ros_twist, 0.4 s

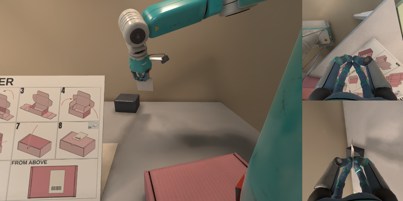R 501 -439 1019, 38 -54 -75, 28 84 -46, 1, tips 0 -7 123, 7 0 124, 0 7 124, -7 0 122. L 492 176 991, 16 -17 -97, 73 69 0, 4, tips 0 9 123, 9 0 124, 0 -9 123, -9 0 123. Base. Head -49 22. Camera 142 -71 1129, 60 -70 -38, -76 -65 0

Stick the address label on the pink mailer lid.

right_twist: {linear: {x: 0.000, y: 0.001, z: 0.001}, angular: {x: -0.01, y: 0.00, z: 0.01}}
right_gripper: {position: 0.000}
right_thumb: {thumb_x: 0.000, thumb_y: 0.000, thumb_z: 0.000}
right_index: {index_x: 0.000, index_y: 0.000, index_z: 0.000}
right_middle: {middle_x: 0.000, middle_y: -0.002, middle_z: -0.001}
right_ring: {ring_x: 0.000, ring_y: 0.000, ring_z: 0.000}
left_twist: {linear: {x: 0.000, y: 0.000, z: 0.000}, angular: {x: 0.00, y: 0.00, z: 0.00}}
left_gripper: {position: 0.004}
left_thumb: {thumb_x: 0.000, thumb_y: 0.000, thumb_z: 0.000}
left_index: {index_x: 0.000, index_y: 0.000, index_z: 0.000}
left_middle: {middle_x: 0.000, middle_y: 0.000, middle_z: 0.000}
left_ring: {ring_x: 0.000, ring_y: 0.000, ring_z: 0.000}
cmd_vel: {linear: {x: -0.064, y: -0.003}, angular: {z: 0.085}}
head: {pan: 0.00, tilt: 0.00}
